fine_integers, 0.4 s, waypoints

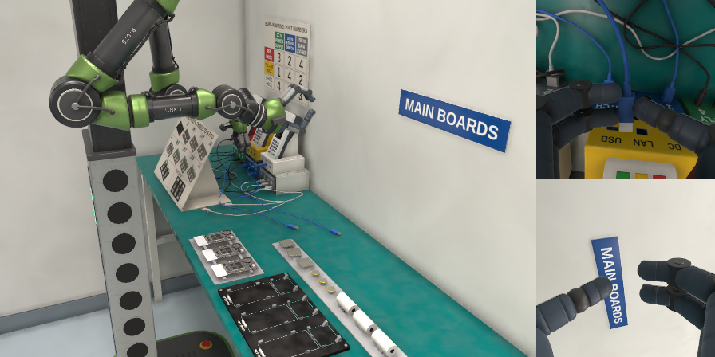R 388 -231 1263, 98 -4 19, -19 1 98, 21, tips 0 -20 129, 12 18 131, -12 19 131. L 414 433 919, 5 0 -100, -8 100 -1, 9, tips 0 14 129, 12 -12 130, -12 -11 130. Base. Camera -196 -1329 1557, 35 86 -38, 92 -38 0
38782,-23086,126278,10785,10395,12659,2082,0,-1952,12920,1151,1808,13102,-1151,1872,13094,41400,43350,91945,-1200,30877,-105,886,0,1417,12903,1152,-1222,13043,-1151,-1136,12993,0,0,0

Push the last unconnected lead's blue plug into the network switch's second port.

38860,-23053,126265,10772,10375,12662,2088,0,-2017,12902,1152,1812,13095,-1151,1898,13086,42094,48296,83018,428,31156,-237,0,0,819,12603,1152,-631,12746,-1151,-587,12736,-2,-10,0
